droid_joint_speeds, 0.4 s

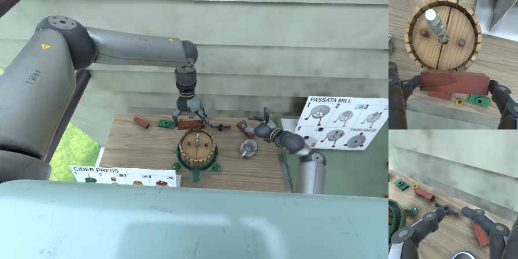R joints -10 6 23 105 -60 -28 103, 534 -234 233, 72 46 -52, 54 -84 1, 24, tips 0 -22 145, 23 102 130, 0 20 146, -23 102 129. L joints 89 12 -113 81 -70 17 78, 489 41 269, -25 -5 -97, -15 99 -1, 102, tips 0 63 145, 23 -89 140, 0 -57 147, -23 -77 145. Torso joints 901. Base. Camera 120 2 889, 48 2 -88, 5 -100 0

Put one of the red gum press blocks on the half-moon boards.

[0.00, 0.00, 0.00, 0.00, 0.00, 0.00, 0.00, 0.81, 0.000, 0.000, 0.000, 0.000, 0.000, 0.000, 0.000, 0.000, 0.000, 0.000, 0.000, 0.000, -0.02, -0.22, 0.02, 0.06, -0.03, -0.04, -0.06, 0.31, 0.000, 0.000, 0.000, 0.000, 0.000, 0.000, 0.000, 0.000, 0.000, 0.000, 0.000, 0.000, 0.000, 0.000, 0.000, 0.000]
